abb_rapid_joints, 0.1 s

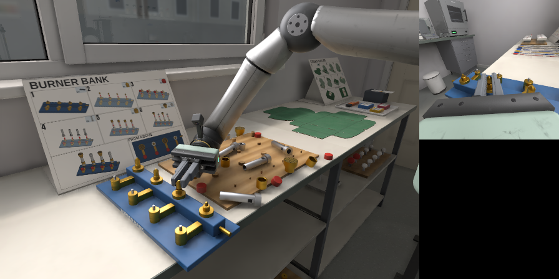R joints 58 76 6 73 70 88 31, 533 -312 77, 64 76 -10, 77 -64 0, 11. Torso joints 543. Base. Camera 655 156 358, -35 -86 -36, -93 37 1
MoveAbsJ [57.9,76.2,6.3,73.0,69.7,88.3,31.3], vmax, fine, tool0;
g_MoveTo 11.2;
Set_torso [543.4];
Set_base [0.0,0.0,0.0];

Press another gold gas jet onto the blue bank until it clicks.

MoveAbsJ [57.9,76.2,6.3,73.0,69.7,88.2,31.3], vmax, fine, tool0;
g_MoveTo 0.2;
